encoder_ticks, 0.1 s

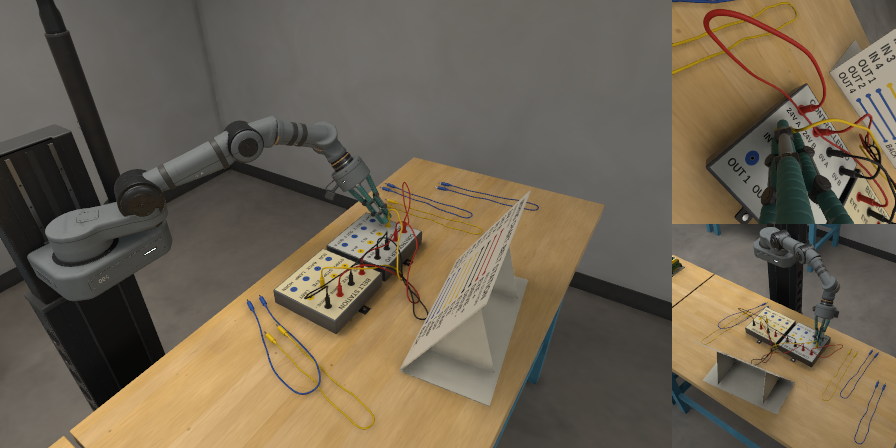R joints -61 -3 68 42 -53 58 -34, 535 641 73, 59 15 -79, 78 15 61, 14. Torso joints 763. Base. Camera 1137 -338 832, -52 64 -56, 80 60 -5
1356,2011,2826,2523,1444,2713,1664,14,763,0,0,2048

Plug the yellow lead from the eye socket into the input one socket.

1357,2010,2824,2524,1445,2715,1661,0,764,0,0,2048
